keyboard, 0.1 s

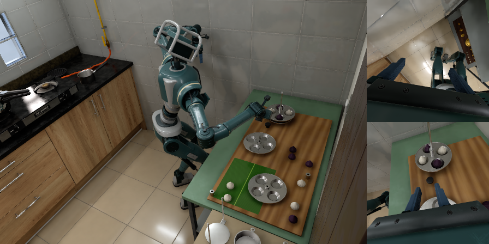R 343 992 1259, 37 71 60, 85 1 -53, 34. L 4 876 1860, 0 100 0, 28 0 -96, 110. Base. Camera 1143, -7 61 79, 99 12 0

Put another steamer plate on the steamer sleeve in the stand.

R> a8 f10 s17 q4
